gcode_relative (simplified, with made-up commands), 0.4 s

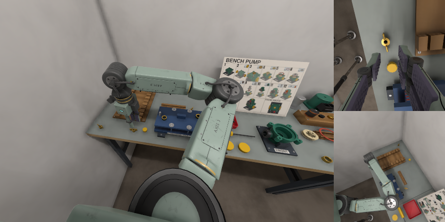R 533 229 81, 0 0 -100, 99 -11 0, 29. Base. Camera 234 13 519, 66 11 -74, 16 -99 0

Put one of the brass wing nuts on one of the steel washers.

G91 G1 X-7.1 Y10.3 Z-25.1 A-0.2 B0.0 C10.0 S28.6
